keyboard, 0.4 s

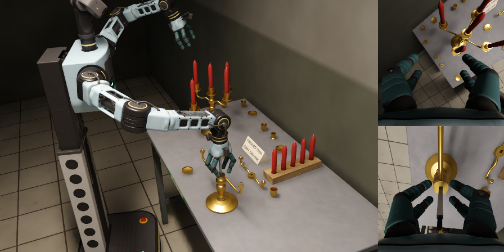R 61 904 1225, 0 100 -2, 87 1 50, 32, tips 19 -24 131, 19 24 131, -19 25 131, -19 -24 131. L -47 613 1940, 40 92 -1, -26 10 -96, 79, tips 19 47 131, 19 -49 131, -19 -49 131, -19 49 131. Base. Camera 1828, -3 50 87, 100 7 0

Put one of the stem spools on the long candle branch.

R> a4 r44 x1 L> a12 f88 w25 i3 e33 j6 x34 thumb 0 -15 0 index 0 13 0 middle 0 13 0 ring 0 -13 0
